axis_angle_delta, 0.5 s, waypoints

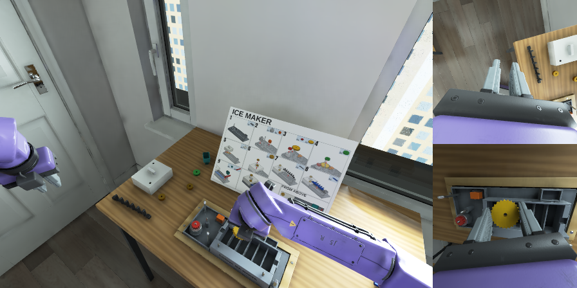R 445 63 88, 27 16 -95, -3 -98 -17, 50. L 311 548 231, 23 29 -93, 78 -62 0, 21. Base. Camera 131 29 641, 73 27 -63, 34 -94 0

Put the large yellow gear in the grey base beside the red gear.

right position: 1.1 11.1 0.1; rotation: -0.84 -0.35 0.42 11.0; gripper: 4.0
left position: 0.0 0.0 0.0; rotation: -0.91 -0.22 -0.36 0.1
base: 0.0 0.0 0.0
